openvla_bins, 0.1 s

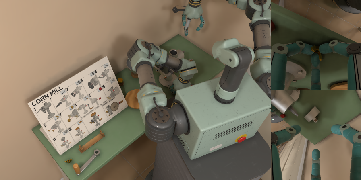R 284 -322 1470, 0 61 79, 51 -68 53, 68, tips 0 -42 146, 37 21 146, -36 21 147. L 232 28 1535, -8 54 84, 11 84 -53, 9, tips 0 16 132, 10 -6 133, -9 -6 132. Base. Camera 1227, 0 -62 -79

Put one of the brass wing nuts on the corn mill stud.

128 128 128 128 128 128 122 128 128 128 128 128 128 128 128 128 129 124 119 128 128 128 0 128 128 128 127 129 127 128 128 128 128 128 128
